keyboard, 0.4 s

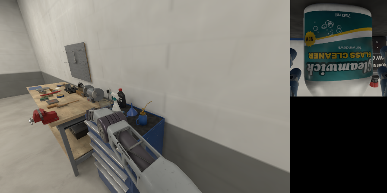R -264 477 854, 45 37 81, -88 1 48, 126, tips 18 -74 147, 18 74 147, -18 74 147, -18 -74 147. Base. Head -27 21. Camera 1522, 0 35 94, 100 0 0

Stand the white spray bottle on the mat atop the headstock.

> s1 x4 thumb 0 5 0 index 0 -5 0 middle 0 -5 0 ring 0 4 0
